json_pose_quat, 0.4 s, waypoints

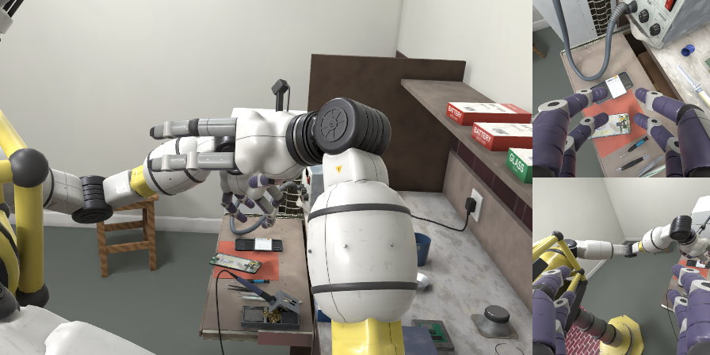R 491 -109 568, -20 90 -39, 94 7 -34, 202, tips 29 -117 235, 29 116 235, -29 116 235, -29 -116 235. L 890 333 177, 46 25 -85, 49 -87 1, 54, tips 29 40 234, 29 -40 234, -29 -39 234, -29 40 235. Camera 31 -970 920, 52 77 -37, 84 -55 4
{"right": {"position": [0.491, -0.109, 0.568], "rotation": [0.491, -0.633, -0.540, -0.258], "gripper": 0.202, "thumb": [0.029, -0.117, 0.235], "index": [0.029, 0.116, 0.235], "middle": [-0.029, 0.116, 0.235], "ring": [-0.029, -0.116, 0.235]}, "left": {"position": [0.890, 0.333, 0.177], "rotation": [0.065, -0.930, -0.247, -0.264], "gripper": 0.054, "thumb": [0.029, 0.040, 0.234], "index": [0.029, -0.040, 0.234], "middle": [-0.029, -0.039, 0.234], "ring": [-0.029, 0.040, 0.235]}}

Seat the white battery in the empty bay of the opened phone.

{"right": {"position": [0.492, -0.109, 0.568]}, "left": {"position": [0.961, 0.402, 0.084], "rotation": [0.125, -0.849, -0.457, -0.234], "middle": [-0.029, -0.040, 0.234], "ring": [-0.029, 0.040, 0.234]}}
